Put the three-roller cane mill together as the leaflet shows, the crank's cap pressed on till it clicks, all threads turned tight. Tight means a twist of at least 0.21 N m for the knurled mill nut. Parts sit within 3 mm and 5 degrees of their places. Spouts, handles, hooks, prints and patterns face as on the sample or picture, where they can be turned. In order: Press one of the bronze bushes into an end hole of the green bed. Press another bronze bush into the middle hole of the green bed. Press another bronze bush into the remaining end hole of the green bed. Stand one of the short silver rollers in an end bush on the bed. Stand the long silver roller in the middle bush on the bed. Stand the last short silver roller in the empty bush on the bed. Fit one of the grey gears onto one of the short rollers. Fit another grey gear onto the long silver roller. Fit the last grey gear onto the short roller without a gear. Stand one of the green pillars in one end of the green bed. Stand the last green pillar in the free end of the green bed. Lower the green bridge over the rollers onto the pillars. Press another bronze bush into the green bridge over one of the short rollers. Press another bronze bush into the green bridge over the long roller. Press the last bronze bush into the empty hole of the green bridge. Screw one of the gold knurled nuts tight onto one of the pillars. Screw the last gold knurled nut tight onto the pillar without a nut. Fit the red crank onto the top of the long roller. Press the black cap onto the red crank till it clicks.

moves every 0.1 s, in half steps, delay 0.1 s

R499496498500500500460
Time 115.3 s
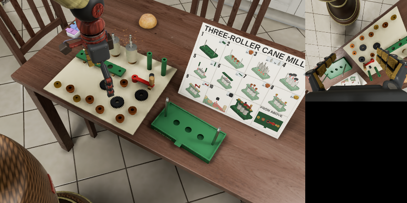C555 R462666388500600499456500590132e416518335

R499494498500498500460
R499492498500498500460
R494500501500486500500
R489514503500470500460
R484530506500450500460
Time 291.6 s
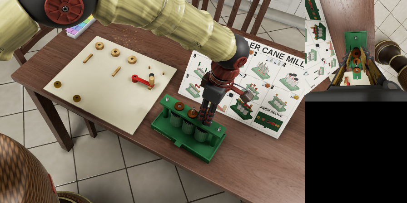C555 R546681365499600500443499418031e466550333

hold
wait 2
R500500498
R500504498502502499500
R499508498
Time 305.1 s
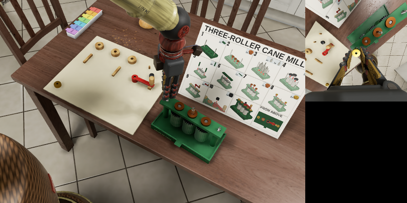C555 R514679388499600500531500405028e449540343

R501502496
hold
hold
hold
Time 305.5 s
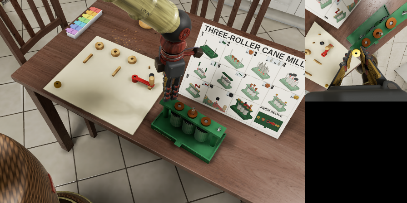C555 R514680387499600500531500405028e449541343

hold
R500498498
hold
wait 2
R497498497
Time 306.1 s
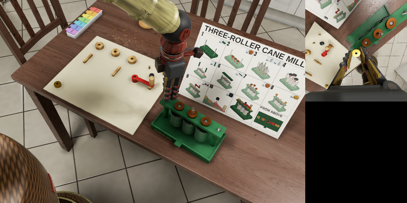C555 R515680388499600500531500405028e449541343

R497502497
R496506499
R498510500
R499510498
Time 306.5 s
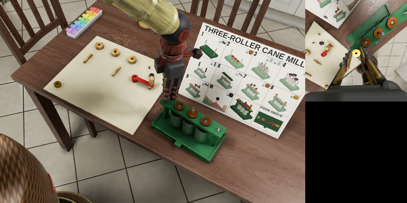C555 R514681388499600500531500405028e450541343

R499508498
R499504498
hold
R499498498
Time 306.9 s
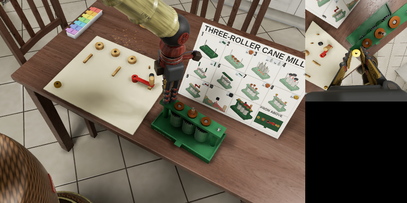C555 R514684388499600500531500405028e450542344

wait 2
R499498498
R499500498
R499504498
R499506498
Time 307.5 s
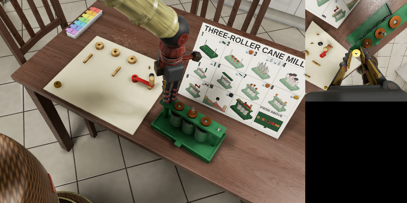C555 R514684388500600500531500405028e451543344

hold
R499500498502502500500
R499500498500516500500
R499500498500536500500
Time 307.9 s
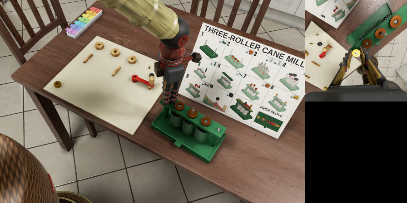C555 R514685388500600500530500404028e451543344

R499500498502568500500
R499500498502594500500
R499500498500610502500
R499500498500612502500
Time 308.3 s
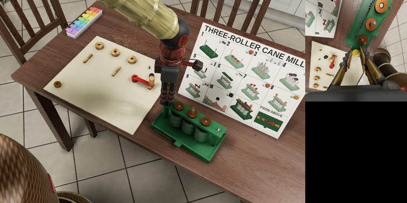C555 R514685388500600500480500402028e451543344

R499500498502614500500
R497500497500614500500
R497500497500614500500
R497500497502612500500
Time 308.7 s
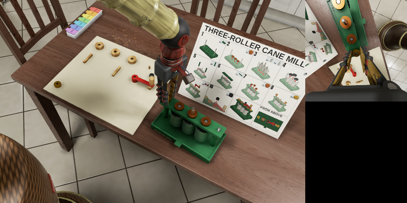C555 R514685388500600500417500444028e451544344

R497500497501614502500
R497500497500614502500
R496500499500614502500
R496500499501612502500
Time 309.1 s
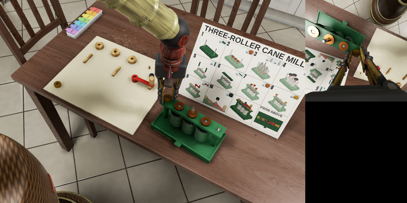C555 R515685388500600500400500509028e451544344

R496500499502614500500
R496500499502614500500
R496500499501614502500
R496500499501614502500
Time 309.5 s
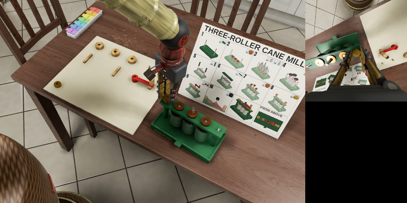C555 R515685387500600500443500582028e451544344

R496500499501614502500
R496500499502612500500
R496500499502612500500
R496500499502614500500
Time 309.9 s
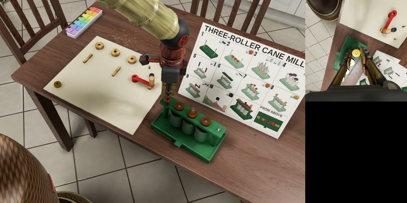C555 R514686387500600500517500599028e451544344

R498500500502614500500
R498500500502614500500
R498500500502614500500
R498500500502614500500
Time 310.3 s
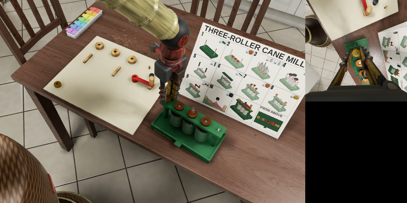C555 R514686387500600500582501558028e451544344

R498500500502612500500
R498498500502612500500
R498498500502614500500
R498498500502610500500
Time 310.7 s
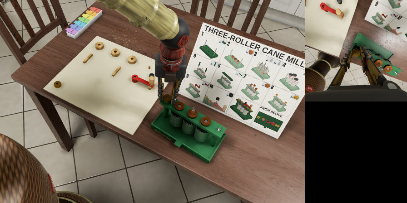C555 R514686387499600500599500485028e451544344

R498500500502586500500
R498500500500558500500
R498500500500530500500
R498500500502512500500
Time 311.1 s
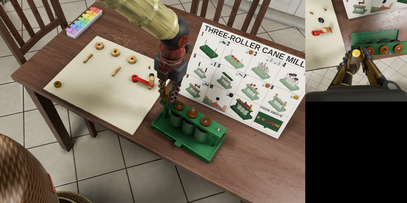C555 R514686388499600499577500437028e451544344

hold
hold
R498500500500500500510
R498500500500500500508
hold
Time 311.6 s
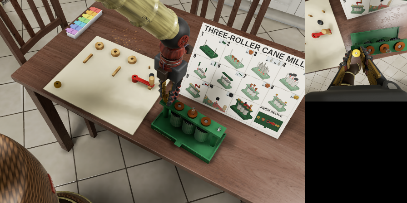C555 R514686388499600499576500435028e451544345

hold
hold
hold
R499494496502498500500
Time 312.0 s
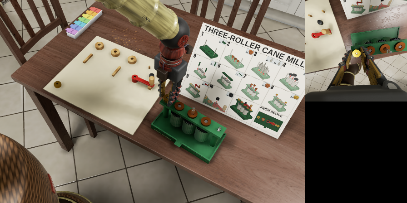C555 R514686388499600499576500435035e451544345

R499488494502486500500
R499484496500466500500
R499486498500432498500
R499492498500404498500
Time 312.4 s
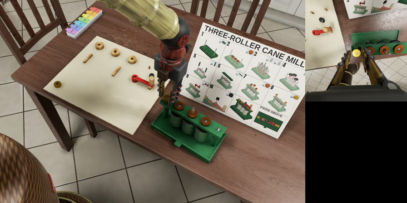C555 R514685388499600500580501440036e451543344

R499496498500390500500
R500498498500388500500
R500498498500386500500
R499496496500386500500
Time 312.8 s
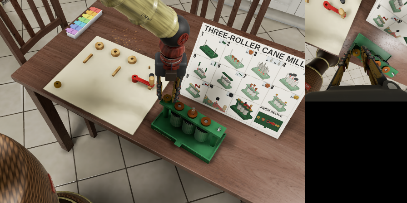C555 R514684388500600500599500510036e451543344

R497496495500386500500
R497496497502386500500
R499498498502386500500
R500496498500388500500
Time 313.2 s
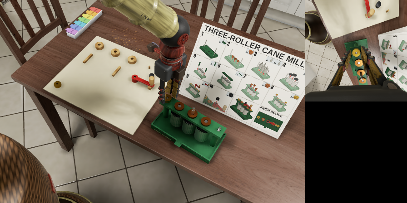C555 R514684388499600500562500578036e451543344

R501496496500388500500
R499496498500386498500
R499496498500386498500
R497496497500386500500
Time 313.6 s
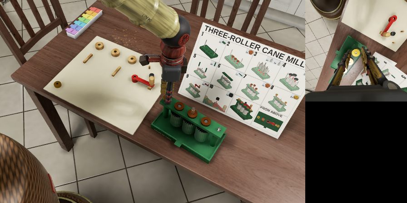C555 R514684388499600500499500600036e451543344

R499498498500386500500
R500498498500386500500
R501498496500386498500
R499496498500388500500
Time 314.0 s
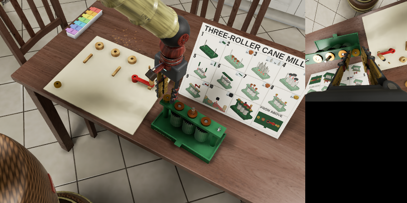C555 R514684388499600500421499562036e451543344

R497496497500388500500
R499496498500386500500
R499496498502386499500
R499496498502386500500
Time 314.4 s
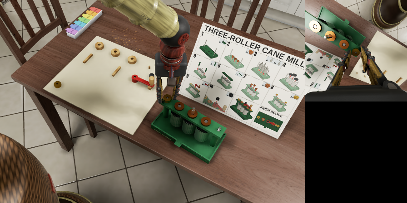C555 R514684388499600500401499488036e451543344

R499496498500386500500
R501498496500386498500
R500498498500386498500
R499496498500392500482
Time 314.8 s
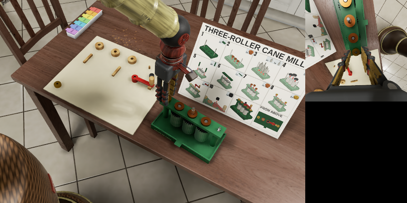C555 R514684388499600500439499421036e451543344

R499498498500414500500
R499502498502444500500
R499502498502472500500
hold
